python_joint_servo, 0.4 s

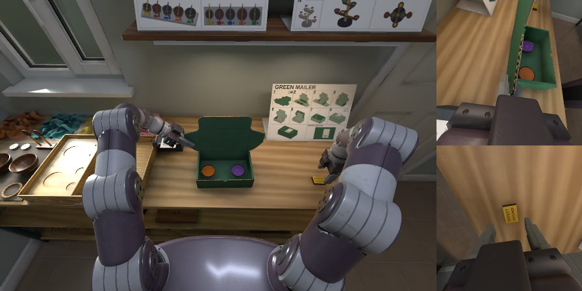R joints 35 29 36 73 -6 40 -119, 425 -464 78, 0 -9 -100, 100 -2 0, 65. L joints 12 51 13 71 -128 -71 49, 548 123 131, -1 -76 -65, -100 0 2, 7. Torso joints 659. Base. Head 0 50. Camera 20 0 751, 64 0 -77, 0 -100 0
right.servo_j([0.616, 0.505, 0.626, 1.268, -0.107, 0.693, -2.085])
right.gripper.move(0.065)
left.servo_j([0.210, 0.890, 0.220, 1.233, -2.234, -1.232, 0.855])
left.gripper.move(0.007)
torso.move(0.659)
base.move(0.000, 0.000, 0.000)
head.move(0.001, 0.871)

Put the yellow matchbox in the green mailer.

right.servo_j([0.617, 0.581, 0.643, 1.229, -0.125, 0.632, -2.048])
left.servo_j([0.210, 0.891, 0.219, 1.232, -2.235, -1.232, 0.856])
left.gripper.move(0.000)
